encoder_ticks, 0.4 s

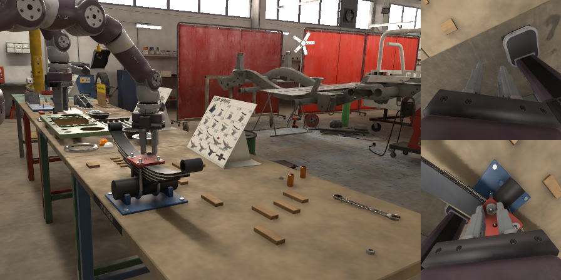R joints -22 63 15 55 0 47 150, 548 12 150, 0 0 -100, 78 -62 0, 26. L joints 21 1 43 107 -1 29 126, 338 296 265, -1 0 -100, -55 -84 0, 32. Torso joints 858. Base. Camera 120 -1068 425, 51 84 -20, 86 -52 2
1794,2762,2220,2678,2052,2578,3760,26,2286,2057,2541,3270,2042,2376,3487,32,858,0,0,2048

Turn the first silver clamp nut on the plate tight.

1794,2762,2220,2678,2054,2580,3680,24,2287,2057,2541,3270,2042,2376,3487,32,858,0,0,2048
